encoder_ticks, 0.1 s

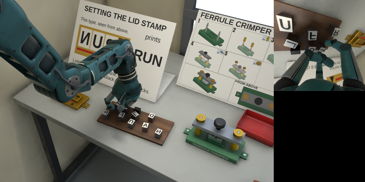R joints -3 19 65 -20 -88 -78, 481 35 32, 5 34 -94, 13 93 34, 40, tips 0 30 107, 24 14 153, -24 14 153. Torso joints 814. Camera -122 -456 779, 62 43 -66, 56 -83 -1
2011,2263,2785,1825,1049,1165,40,0,30,107,24,14,153,-24,14,153,814

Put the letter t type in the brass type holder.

2011,2263,2785,1825,1049,1166,28,0,30,106,15,9,153,-15,9,153,814
